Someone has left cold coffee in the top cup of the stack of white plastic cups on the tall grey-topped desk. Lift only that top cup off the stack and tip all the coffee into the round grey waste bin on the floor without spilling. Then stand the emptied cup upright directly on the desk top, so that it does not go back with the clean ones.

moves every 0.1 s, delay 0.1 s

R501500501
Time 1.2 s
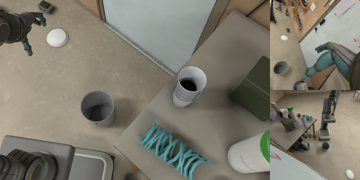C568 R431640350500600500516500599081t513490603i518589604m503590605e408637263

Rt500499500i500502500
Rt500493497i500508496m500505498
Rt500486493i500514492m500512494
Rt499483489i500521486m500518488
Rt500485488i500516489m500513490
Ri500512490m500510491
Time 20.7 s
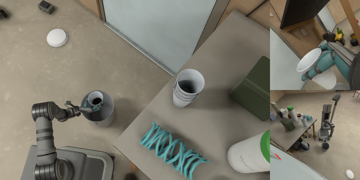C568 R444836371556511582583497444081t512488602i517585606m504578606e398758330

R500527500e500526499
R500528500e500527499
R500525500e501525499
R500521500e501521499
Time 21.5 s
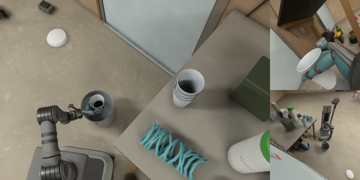C568 R444850371556511582583497444081t512488602i517585606m504578606e398772329

hold
hold
hold
R501502500499500499500
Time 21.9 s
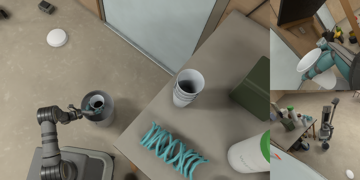C568 R444850371556511582583497444081t512488602i517585606m504578606e398773329

R501503500497500497500
R501506499494500494500
R501509499490499491500
R502514499486499487500
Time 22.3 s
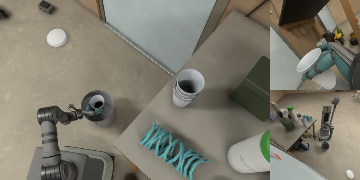C568 R445851371556512582583492444081t512488602i517585606m504578606e397774330

R502518499483499484500
R501521499481500482500
R500524500480500480500
R499525501479500479500
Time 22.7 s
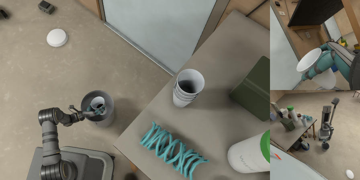C568 R445857371558517579579467449081t512488602i517585606m504578606e396783330

R498526502478499479500
R497524502479499480500
R497522503479500481500
R497517504481500482500i501491502m499498500
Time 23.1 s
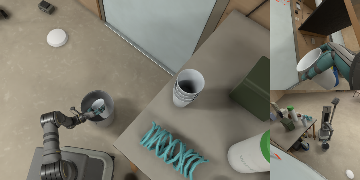C568 R444866371563522575569439460081t513488602i517585606m504578606e394796329

R496513504481500482500
R496508504483499484500
R496504505484499486500
R496502505485498489500
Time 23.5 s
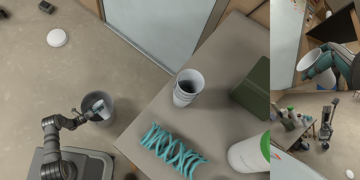C568 R443870372567525570555420475081t513488602i518585606m503578606e392805327

R496502504486498490500
R497504504486498492500
R496505504485498492500
R496506505485498493500
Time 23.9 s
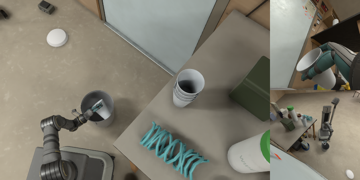C568 R442871374569529567547412490081t513488602i518585606m503578606e391806326

R496507505485498494500
R496508505484498494500
R496508505484498494500t500520505i499486501m501492499
R496507505483498494500
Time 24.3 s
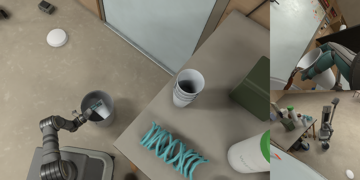C568 R441874375570535563540409506081t513487602i518585606m503578606e390806326

R495505506481499494500
R494503507480499493500
R494501508479500493500
R493499508479500492500t499517504i500487502m500489500
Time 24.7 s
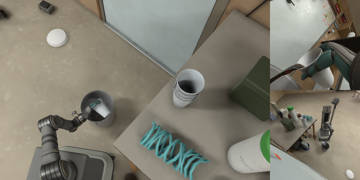C568 R439876377572543555534410526080t513489603i517583605m503580605e388804326

R493498508480500490500
R493498508481500489500
R493498508483500489500
R494498507486500490500
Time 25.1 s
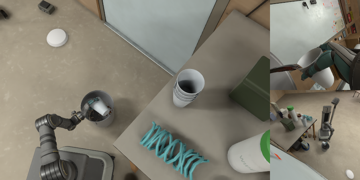C568 R437876380576546545525415546080t513489603i517583605m503579606e386800326

R495499505489500491500
R497500504493500493500
R498500503495500495500
hold
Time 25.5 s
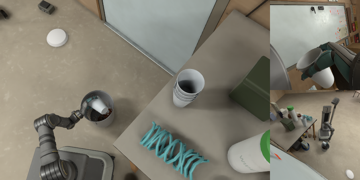C568 R436875381581544540517419556080t513489603i517583605m503579606e385800326

hold
hold
hold
hold
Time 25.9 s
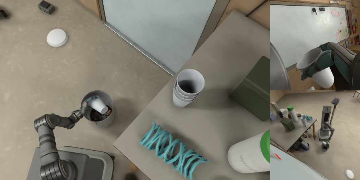C568 R436875381581543539516420557079t513489603i517583605m503579606e385800326

hold
hold
hold
hold
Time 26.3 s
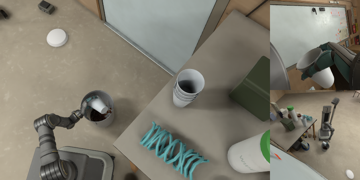C568 R436875381581543539516419557079t513489603i517583605m503579606e385800326

Rt498516503i501487501
hold
hold
R503499497505500505500
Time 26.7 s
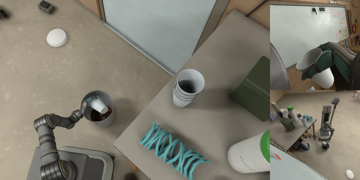C568 R436875381581543539516419557078t512489603i518581605m504578606e385800326

R505497494510501509500t500517504i500490501m500491499
R508495491516501514500
R509493490521500515500
R511490488527500516500
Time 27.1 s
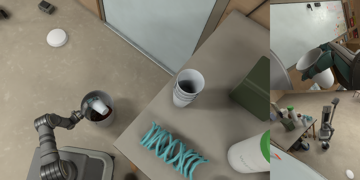C568 R437874380577546544524415547079t512488603i518581605m504578606e386799326

R511486487532501515500
R512477486537503515500t502517504m499491499
R512467486539504515500
R511460487540506518500
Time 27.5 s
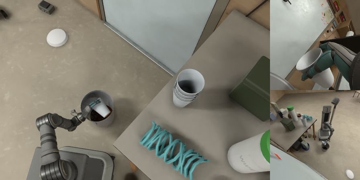C568 R440869376571540558539409515079t513488603i518581605m503578605e388799327

R510458488539506520500
R510456489537505524500
R510453490534504527500e507445502
R513448492532503528500
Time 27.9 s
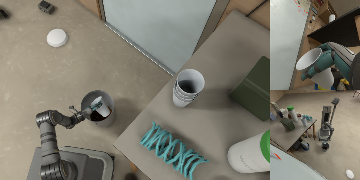C568 R443855372567528569558423475079t513488603i518581605m503578605e391790329

R518444495531504528500
R528439499530506526500
R539434502529509525500
R551428506527512522500
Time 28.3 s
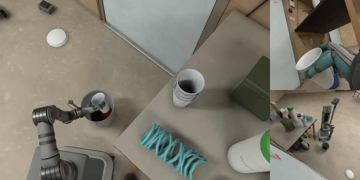C568 R449837371562522575575457451079t513488603i518581605m503578605e395768328

R561424508525514519500
R569423510523515516500t499517504i500489501
R572425511520516512500
R574430512514516508500
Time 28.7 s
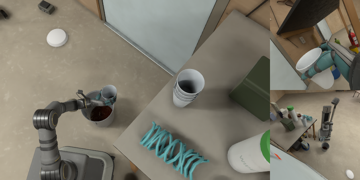C568 R469813373569515570572489431079t513488603i518581605m503578605e405747319

R574436512507516504500
R574440511503516501500
R572444511501515500500
R565450509500513500500
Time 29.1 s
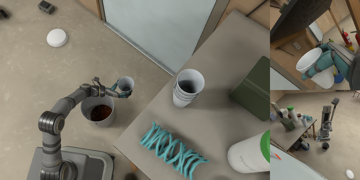C568 R493792377581513558558500419079t513488603i518581605m503578605e415742313

R555458508500511500500
R540469506500508500500
R527479504500506499500
R515488502
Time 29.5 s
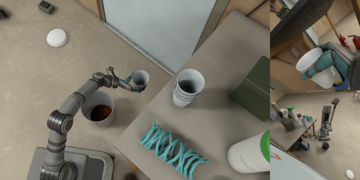C568 R511779378587513548548500412079t513488603i518581605m503578605e422746315

Rt500516504i500488501m500491499
hold
hold
hold
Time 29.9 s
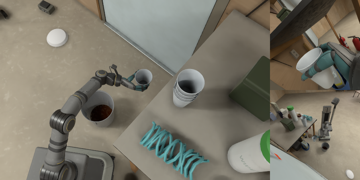C568 R513777379588512546546500411080t513488603i518581605m503579605e424747316

hold
hold
hold
hold
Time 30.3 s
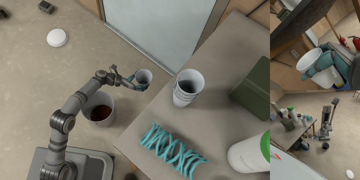C568 R513777379588512546546500411080t513488603i518581605m503579605e424747316

R501497500
R501493500e500493500
R500488500e500488500
R500483500e500482500
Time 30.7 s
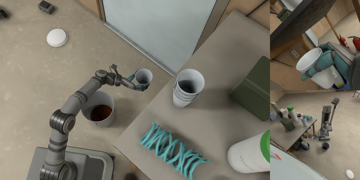C568 R514776379588512546546499411080t513488603i518581605m503579605e424747316

R500479500t501515504e500478500
R500473500e500474500
R500469500e499471499
R500466500e499470499
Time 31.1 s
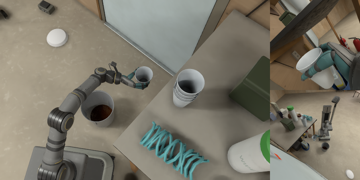C568 R513769379588512546546499411080t513488603i518581605m503578605e424740316

R500467500e500470499
R500468500e500470499
R500470500e500470499
R501471500e500471500
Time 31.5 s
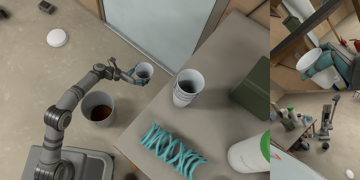C568 R513758379588512546546500411080t513488603i518581605m503578605e424731316

R501471500e500471500
R501470500t499515504e500471500
R500470500e500470499
R500471500e500470500
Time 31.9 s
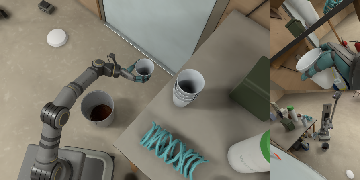C568 R513748379588512546546500411080t513487603i518581605m503578605e424721316

R500471500e500470500
R500470500e499470500
R500469500e499470499
R500470500e500471499
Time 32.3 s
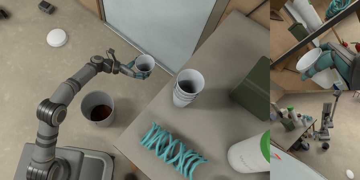C568 R513739379588512546546499411080t513488603i518581605m503578605e424712316

R500472500e500472499
R500473500e500472500
R500472500e500471500
R500471500e500470500
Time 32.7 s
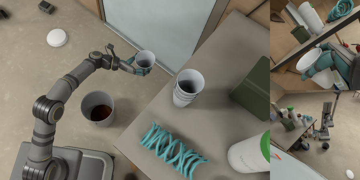C568 R513730379588512546546500411080t513488603i518581605m503578605e424703316

R501470500e500470500
R501468500e499469499
R501469500e499469499
R500469500e499469499
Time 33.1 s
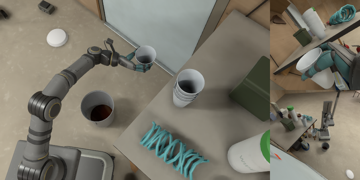C568 R513720379588512546546499411080t513488603i518581605m503578605e424693316

R500469500e500470499
R500471500e500471499
R500471500e500471499
R500471500e500471500
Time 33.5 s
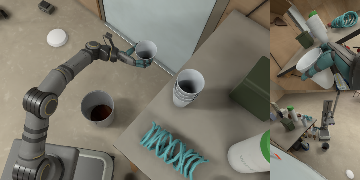C568 R513710379588512546546500411080t513488603i518581605m503578605e424683316

R500471500e500471500
R500472500e499471500
R500474500e500471500
R501477500e500473501
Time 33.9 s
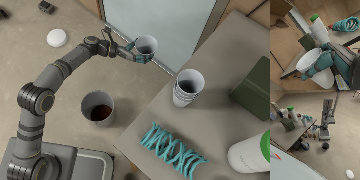C568 R513701379588512546546500411080t513488603i518581605m503578605e424674316

R501481500e500478501
R501486500e500484500
Re499492500
hold
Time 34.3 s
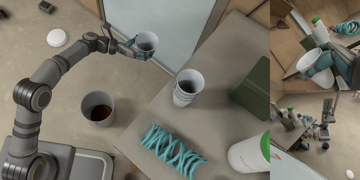C568 R513696379588512546546500411080t513488603i518581605m503578605e424667316

hold
hold
R504498499
R509498498500499501500
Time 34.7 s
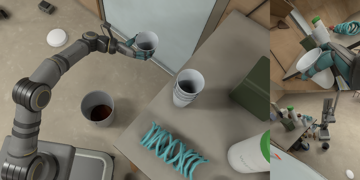C568 R513695379588512546546499411080t513488603i518581605m503578605e424666316

R518497497
R527496496499498500500
R538495494499497500500
R547494493499497500500
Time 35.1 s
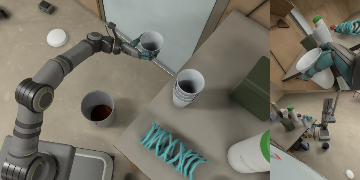C568 R519694378587513547547499412080t513488603i518581605m503578605e426666316

R555494492499496500500
R559493492499496500500
R561494490499495500500
R560495489499495500500
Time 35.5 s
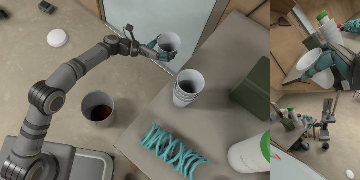C568 R537693375585514550551499414080t513488603i518581605m503578605e434670315

R557497486499495500500
R554499484499495500500
R550502481499494500500
R545506480499494500500
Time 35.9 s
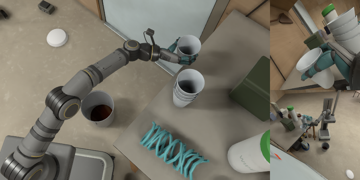C568 R555692371583515555555498417079t513488603i518581605m503578605e445677313

R538509481499495500500
R532511483499496500500
R524511486
R518510489
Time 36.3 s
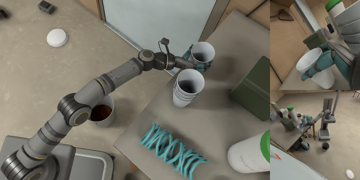C568 R567695365579515559560497420079t513488603i518581605m503578605e452683310

R511508493
R507506496
hold
hold
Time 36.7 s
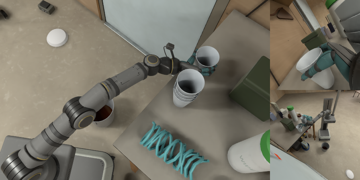C568 R571698362579515559560497420079t513488603i518581605m503578605e456688308

R500500500
hold
hold
hold
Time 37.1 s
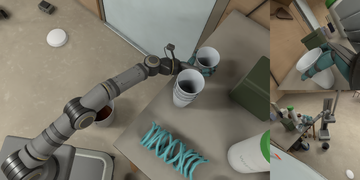C568 R571698362579515559560497420079t513488603i518581605m503578605e456688308

hold
hold
R499499500
hold
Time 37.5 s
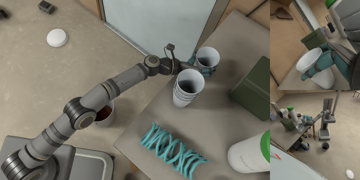C568 R571698362579515559560497420079t513488603i518581605m503578605e456688308

hold
hold
hold
R500501500
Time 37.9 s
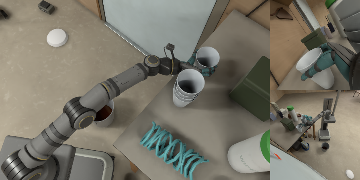C568 R571698362579515559560497420079t513488603i518581605m503578605e456688308

R500504500
R500506500
R499507500
R499506500
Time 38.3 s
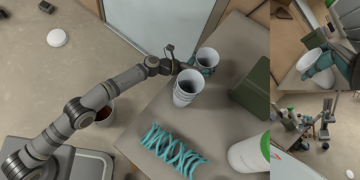C568 R571699362579515559560497420079t513488603i518581605m503578605e456688308

R499506500
R500506500
R500506500
R500499500
